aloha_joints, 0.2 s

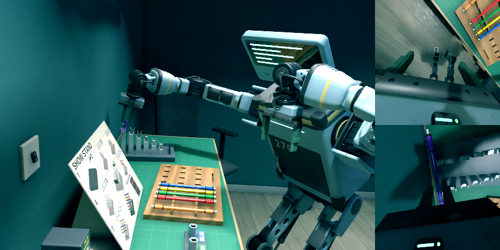R joints 136 62 -97 63 -97 88 -66, 589 -599 177, 18 -19 -97, -89 39 -24, 22. L joints 152 42 -88 114 121 -101 76, 398 169 290, 0 0 -100, 0 -100 0, 110. Torso joints 352. Base. Camera 1175 856 601, -52 -81 -27, -85 52 6
[2.661, 0.734, -1.531, 1.998, 2.120, -1.759, 1.327, 1.00, 2.381, 1.091, -1.698, 1.103, -1.699, 1.542, -1.148, 0.20, 0.352, 0.000, 0.000, 0.000]

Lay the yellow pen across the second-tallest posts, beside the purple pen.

[2.660, 0.735, -1.531, 1.999, 2.120, -1.759, 1.328, 1.00, 2.467, 1.074, -1.730, 1.179, -1.666, 1.622, -1.191, 0.21, 0.353, 0.000, 0.000, 0.000]
